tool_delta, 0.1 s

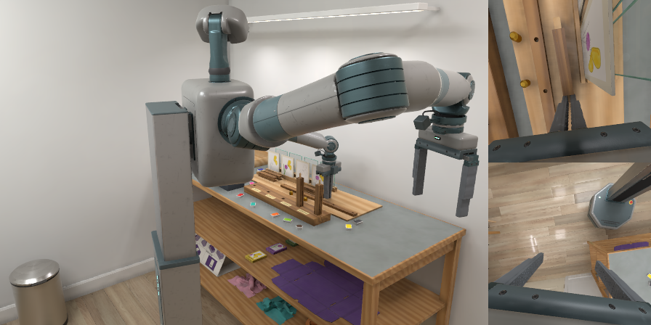R 448 375 887, 0 100 0, -31 0 95, 128. L 391 748 1846, 0 100 0, 79 0 61, 7. Base. Camera 774, -1 30 96, 100 2 0

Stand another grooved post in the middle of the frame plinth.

R500500500 L500499489500500500494 B500500500
